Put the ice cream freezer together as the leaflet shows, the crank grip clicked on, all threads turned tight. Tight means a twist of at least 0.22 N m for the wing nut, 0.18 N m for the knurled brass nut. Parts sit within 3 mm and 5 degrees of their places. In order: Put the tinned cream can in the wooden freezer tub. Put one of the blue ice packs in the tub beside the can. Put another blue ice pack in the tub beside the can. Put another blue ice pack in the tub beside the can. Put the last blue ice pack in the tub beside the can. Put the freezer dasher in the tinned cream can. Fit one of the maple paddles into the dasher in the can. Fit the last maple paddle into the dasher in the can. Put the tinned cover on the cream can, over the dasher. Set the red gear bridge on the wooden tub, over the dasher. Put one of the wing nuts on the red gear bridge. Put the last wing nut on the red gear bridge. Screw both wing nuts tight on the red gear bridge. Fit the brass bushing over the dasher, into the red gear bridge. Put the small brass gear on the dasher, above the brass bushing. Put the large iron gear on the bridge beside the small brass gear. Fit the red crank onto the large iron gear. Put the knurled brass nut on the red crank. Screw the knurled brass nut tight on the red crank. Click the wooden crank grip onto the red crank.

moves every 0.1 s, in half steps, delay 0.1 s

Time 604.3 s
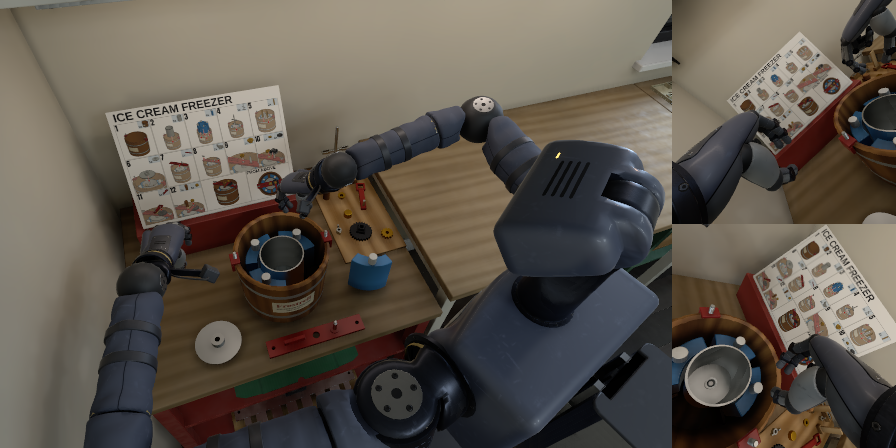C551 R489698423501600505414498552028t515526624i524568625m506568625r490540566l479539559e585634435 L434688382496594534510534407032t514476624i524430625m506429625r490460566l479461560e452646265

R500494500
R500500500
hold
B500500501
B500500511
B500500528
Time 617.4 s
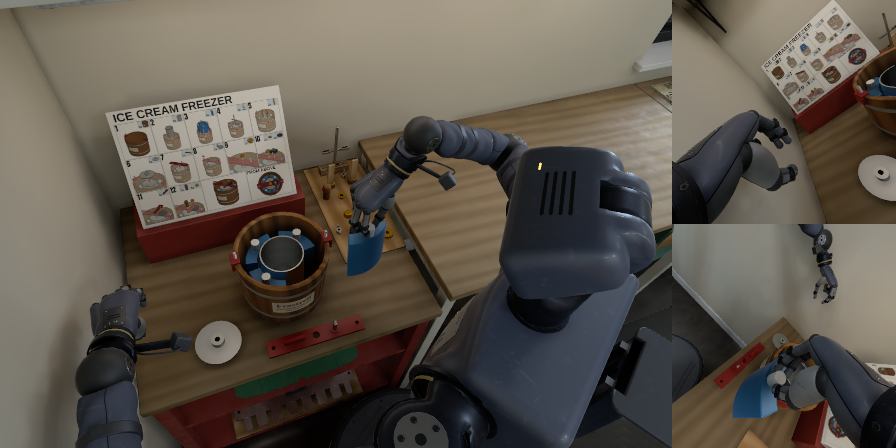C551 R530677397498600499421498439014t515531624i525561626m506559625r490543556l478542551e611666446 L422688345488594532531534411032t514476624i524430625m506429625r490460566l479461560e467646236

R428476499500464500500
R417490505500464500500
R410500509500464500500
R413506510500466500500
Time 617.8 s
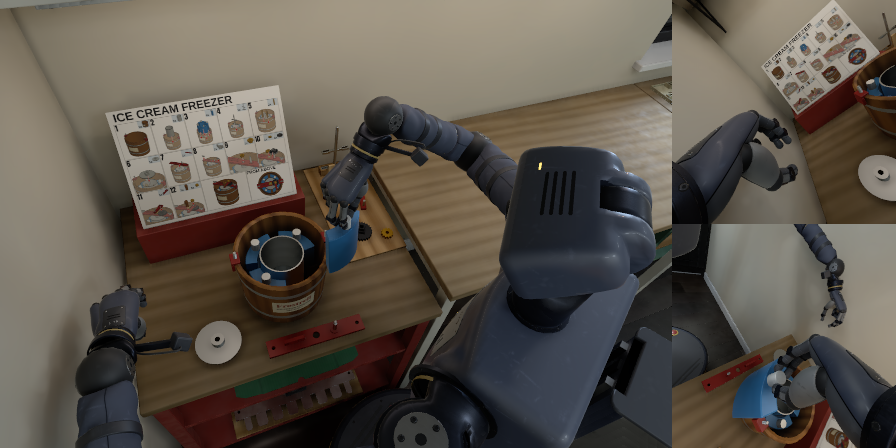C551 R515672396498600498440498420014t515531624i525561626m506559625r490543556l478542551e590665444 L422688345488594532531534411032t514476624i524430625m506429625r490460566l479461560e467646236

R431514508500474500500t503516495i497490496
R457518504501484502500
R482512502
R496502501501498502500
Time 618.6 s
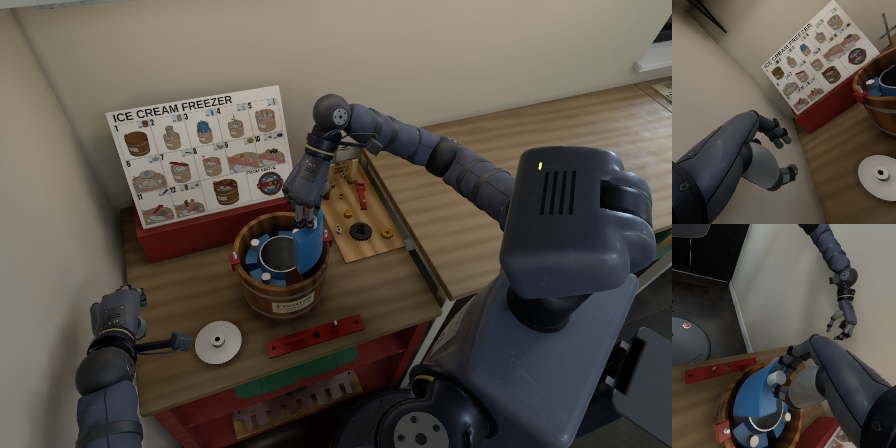C551 R500676398499600498458497409014t516531624i524561626m506558625r490543556l478542551e574665439 L422688345488594532531534411032t514476624i524430625m506429625r490460566l479461560e467646236

R504534499503500503500
R504536499
R502546499501500502500
R500558500
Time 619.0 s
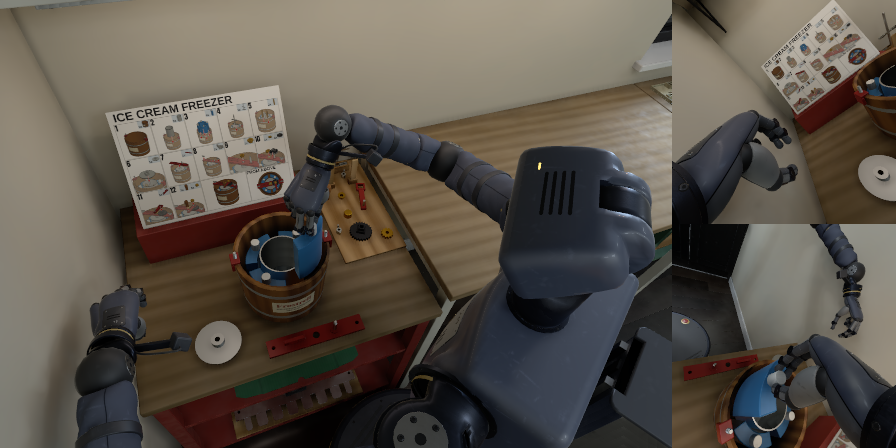C551 R500683398497600499458498409014t516531624i524561626m506558625r490543556l478542551e577669439 L422688345488594532531534411032t514476624i524430625m506429625r490460566l479461560e467646236

R498570501
R498576501
R498580501
R498580501
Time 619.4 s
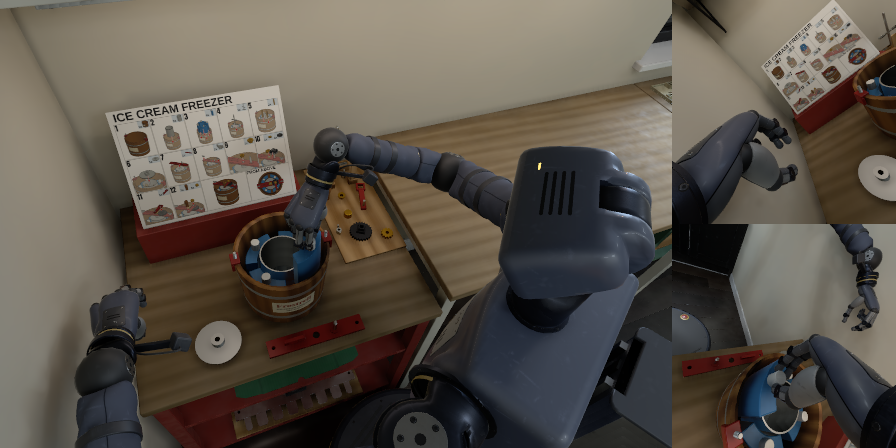C551 R499700398497600499458498409014t516531624i524561626m506558625r490543556l478542551e581678436 L422688345488594532531534411032t514476624i524430625m506429625r490460566l479461560e467646236

R498578501e514526491
R498572501
R499554503
R498534501
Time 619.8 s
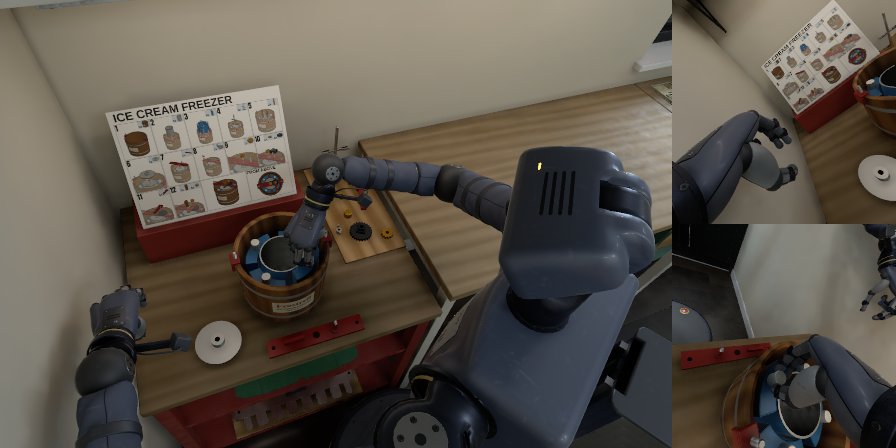C551 R499717399497600499458498409014t516531624i524561626m506558625r490543556l478542551e584684434 L422688345488594532531534411032t514476624i524430625m506429625r490460566l479461560e467646236

R500522500
R502516499
R502510499
hold
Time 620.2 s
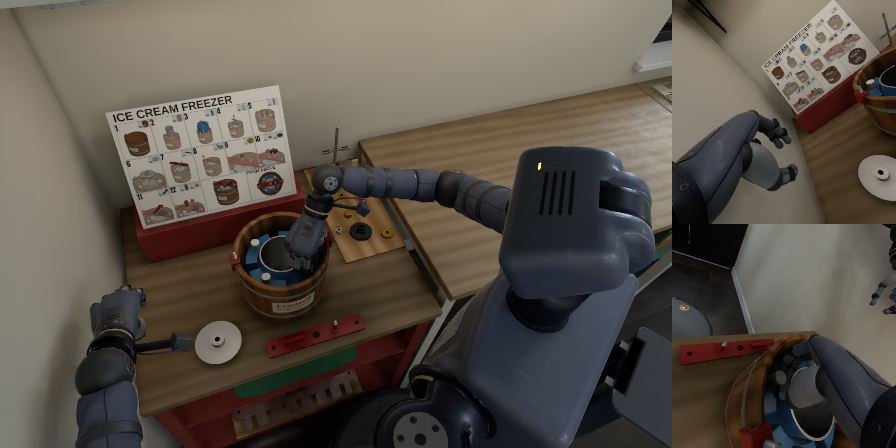C551 R499722399497600499458498409014t516531624i524561626m506558625r490543556l478542551e584685433 L422688345488594532531534411032t514476624i524430625m506429625r490460566l479461560e467646236

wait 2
R499504498t500508498i499495499m500498500
Rt500501500i500501500m500500501
Rt500499500i500502500m500502500
Rt500498500i500503500m500503500
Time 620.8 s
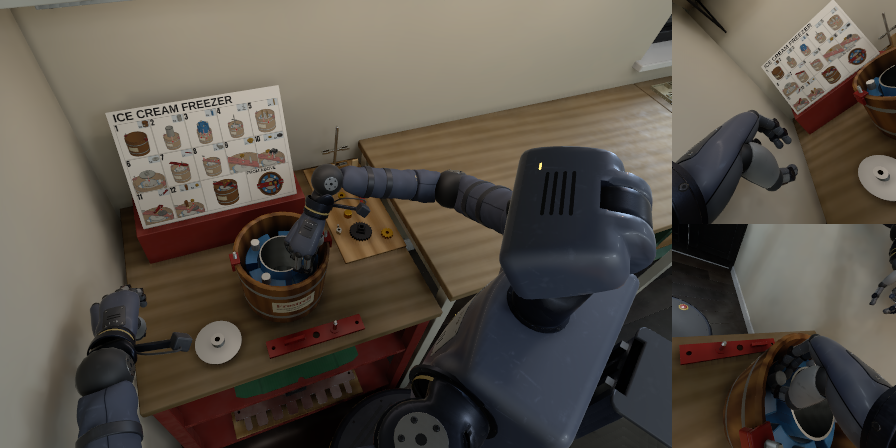C551 R499722399496600499458498409016t515529625i524562626m506558625r490543556l478542551e584685433 L422688345488594532531534411032t514476624i524430625m506429625r490460566l479461560e467646236

Rt500497500i500504500m500504500
Rt500493500i500508500m500510500r500499502l500499501
Rr500497503l501497503
Rt500497500r500498506l500498504
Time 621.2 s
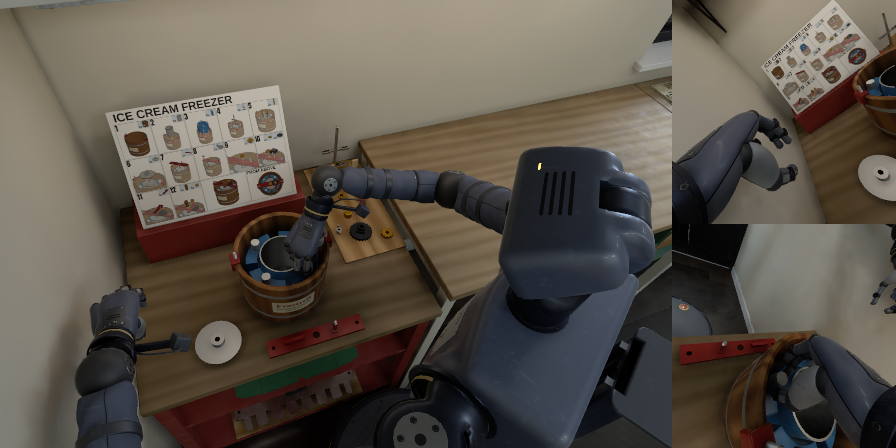C551 R499722399497600499458498409024t515526625i524566626m506564625r490542556l478542551e584685433 L422688345488594532531534411032t514476624i524430625m506429625r490460566l479461560e467646236

Rr500499504l501498506
Rr500500503
Rr500500502l501500504
Rr500500502l500500502
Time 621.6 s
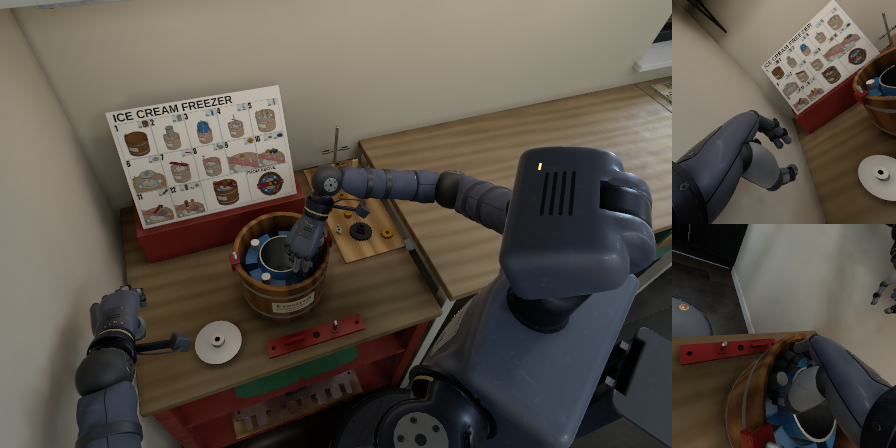C551 R499722399497600499458498409033t515523625i524571626m506570625r490540562l479539558e584685433 L422688345488594532531534411032t514476624i524430625m506429625r490460566l479461560e467646236

Rr500500502
Rr500500502l500500501
R501494502r500500502
R501482502r500500502
R500474500
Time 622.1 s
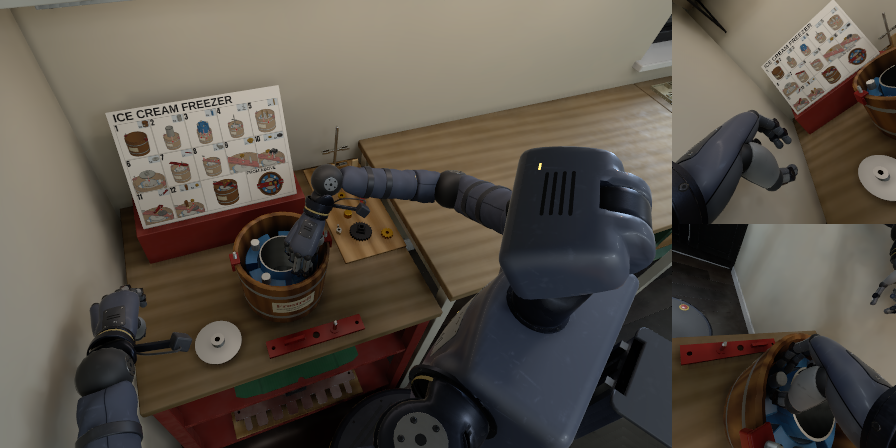C551 R499721399497600499458498409033t515523625i524571626m506570625r490540565l478539559e584685433 L422688345488594532531534411032t514476624i524430625m506429625r490460566l479461560e467646236

R502474499
R502482499
R500492500
R500498500
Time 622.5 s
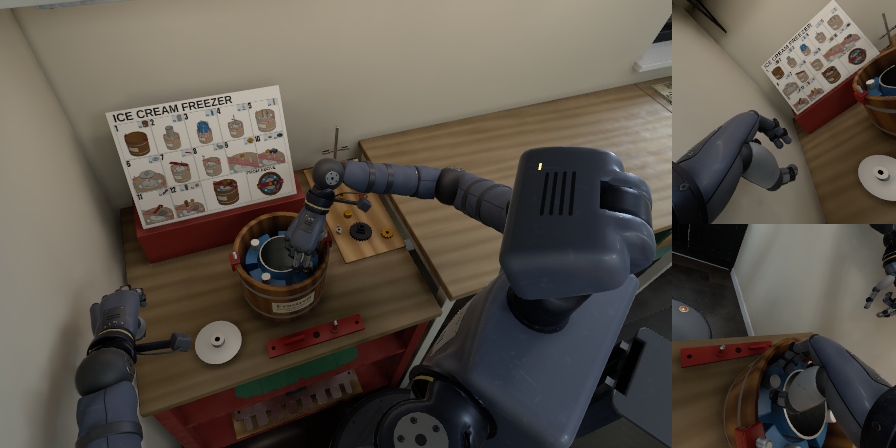C551 R499717399497600499458498409033t515523625i524571626m506570625r490540566l479539560e584683434 L422688345488594532531534411032t514476624i524430625m506429625r490460566l479461560e467646236

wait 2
R501510502t500504499i500497499m500499500
R501520502t500510498i499495499m500497499r500500498l500500499
R503524501t500504499i500498500m500499500r500501500l501500500
R502520499t500507498i500497499m500497499r500500499l500500499
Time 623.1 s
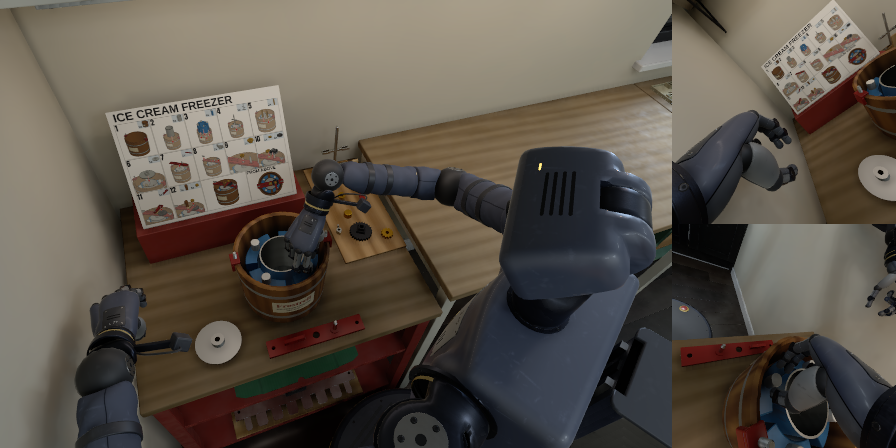C551 R499719399497600499458498409027t515526624i524568625m506569625r490540566l478539559e584684434 L422688345488594532531534411032t514476624i524430625m506429625r490460566l479461560e467646236

R500514500t500496501i500501501m500501501r500500501l500500501
Ri500501500
Rt500495502
Rt500502500i500496500m500496500
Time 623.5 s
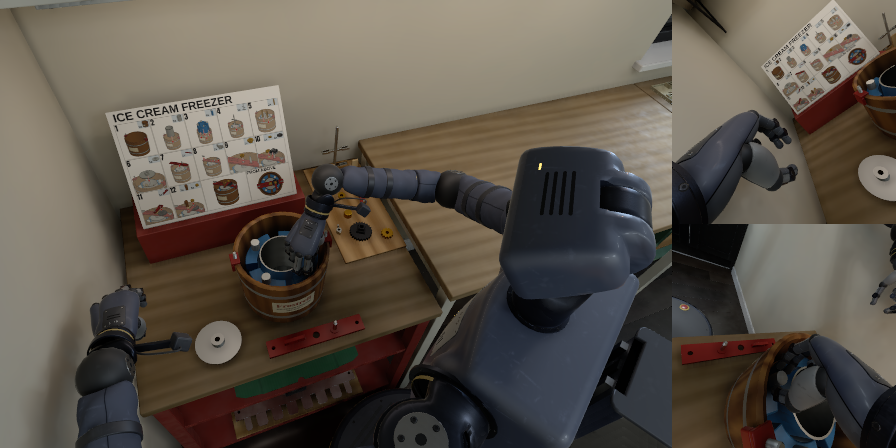C551 R499722399497600499458498409027t515526624i524568625m506568625r490540566l478539560e584685433 L422688345488594532531534411032t514476624i524430625m506429625r490460566l479461560e467646236

Rt500506500m500495500
Rt500507500i500496500m500495500
Ri500495500m500495500
Rt500499500i500495500m500495500
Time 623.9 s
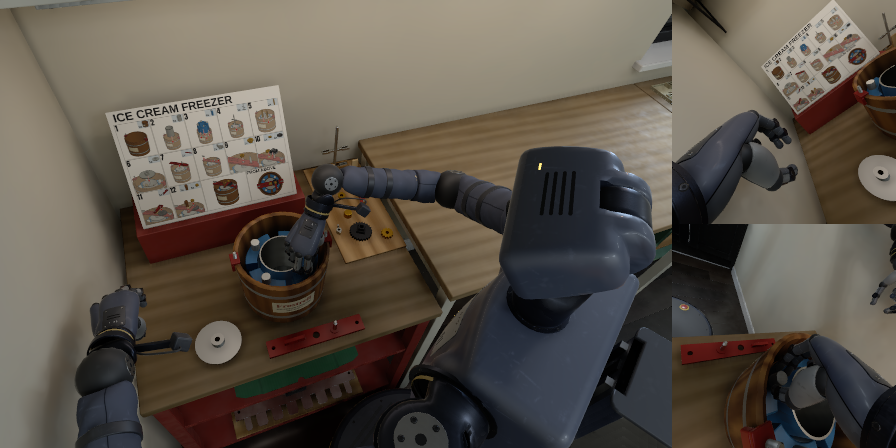C551 R499722399497600499458498409019t515530625i524564625m506563625r490540566l478539560e584685433 L422688345488594532531534411032t514476624i524430625m506429625r490460566l479461560e467646236

Ri500495500m500495500
Rt500506498i500498499m500499499
Rt501514496i499497498m500497498r500500498l501500498
Rt502519495i499495498m500495497r500500497l501500497
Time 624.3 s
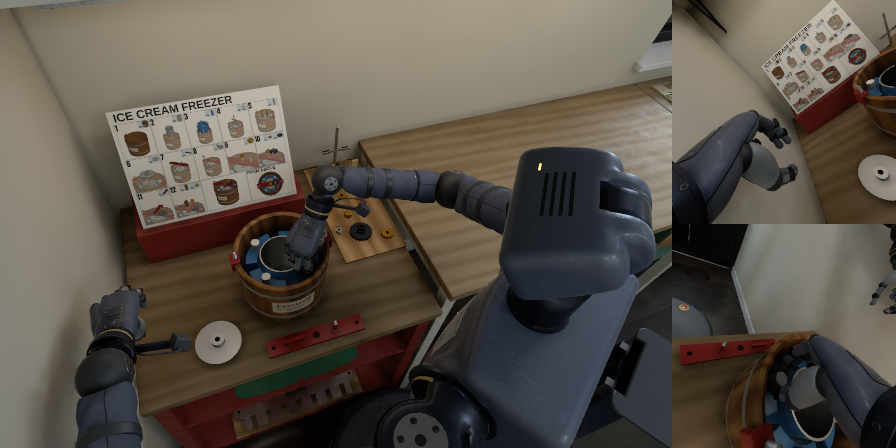C551 R499722399497600499458498409016t515529625i524561626m506561625r490540566l478539560e584685433 L422688345488594532531534411032t514476624i524430625m506429625r490460566l479461560e467646236

Rt502519495i499493498m499493497
Rt501517495r500500497l501500497
Ri498492497r500500497
Ri498491497l500500498
